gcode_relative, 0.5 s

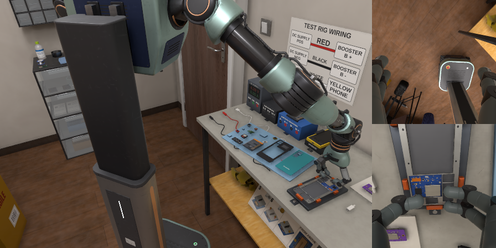R 244 -646 36, 1 0 -100, 62 79 0, 25, tips 0 -22 130, 12 20 131, -12 21 131. L 540 307 251, 0 0 -100, 0 -100 0, 126, tips 0 75 145, 12 -74 147, -12 -74 147. Base. Camera -626 -538 775, 74 41 -54, 45 -89 -6

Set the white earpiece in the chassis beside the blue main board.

T1 G91 G1 X5.5 Y9.4 Z5.6 A0.0 B0.1 C-1.0 S25.4
